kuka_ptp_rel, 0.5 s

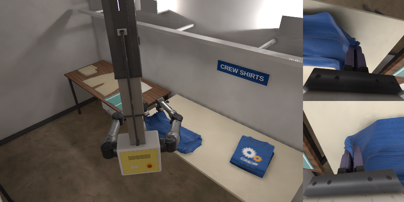R joints 78 21 -68 50 64 -79 -103, 752 -224 101, 31 2 -95, -74 -63 -25, 6. L joints 91 -3 -97 49 95 -83 1, 642 -59 115, 3 -3 -100, 78 62 0, 4. Torso joints 253. Base. Camera -1174 -83 1529, 83 -3 -55, -7 -100 -7

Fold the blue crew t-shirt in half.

R: PTP_REL {A1 0.77, A2 3.36, A3 0.81, A4 5.31, A5 1.52, A6 -4.29, A7 1.30}
R: GRIP(5.1)
L: PTP_REL {A1 2.87, A2 0.08, A3 -0.56, A4 4.14, A5 2.49, A6 -1.22, A7 3.78}
L: GRIP(0.0)
